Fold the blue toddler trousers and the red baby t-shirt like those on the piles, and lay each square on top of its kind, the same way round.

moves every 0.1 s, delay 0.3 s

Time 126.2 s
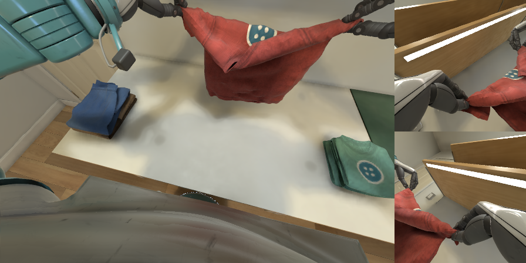C561 R570529325462558572472418551000t515538625i521550626m506550625e634531218 L490529342554557562462582457000t515462625i522450625m506453624e384541294 E512562

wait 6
R505501503 L503501498499500501500
R509501505 L506501496498501502500
R511502506 L508501495497501502500
R511502506500501500500 L508502495497501502500
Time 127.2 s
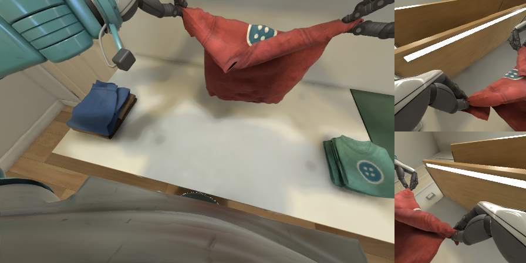C561 R570529325462558572472418551000t515538625i521550626m506550625e634531218 L490529342554557562462582457000t515462625i522450625m506453624e384541294 E512562

R512503506 L509503494497501502500
R513503507 L510502493498501503500
R515503508500501500500 L511502492497501503500
R516503509 L512503492497501503500
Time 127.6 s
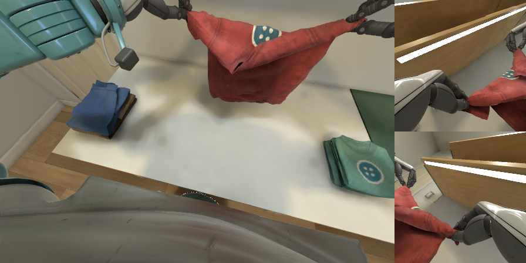C561 R575530328462558572472418551000t515538625i521550626m506550625e634530218 L493530340553561559459579455000t515462625i522450625m506453624e386541297 E512562

R517504509500500500500 L514503491496502503500e513492511
R519503509500500500500 L515503489496502504500e516494515
R522504512499501500500 L517506489495502505500e520497518
R521502513 L519502487496502504500e522493516
